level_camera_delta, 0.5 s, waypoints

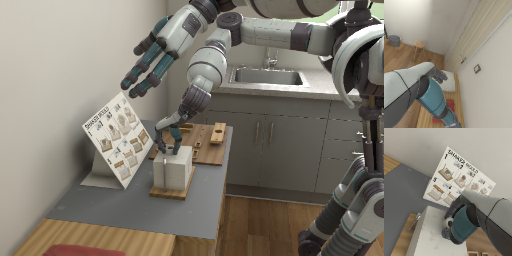R -81 632 1206, 6 100 4, -89 3 46, 26, tips 21 35 153, 30 79 154, 6 82 155. L -116 180 718, -76 63 20, 0 -30 96, 119, tips 21 14 152, 30 -130 154, 6 -130 154. Base. Camera 787, 0 41 91, 100 -1 0

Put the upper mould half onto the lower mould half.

R500497500500500499485t501537486i499480492m501485493 L501500500 B500500500
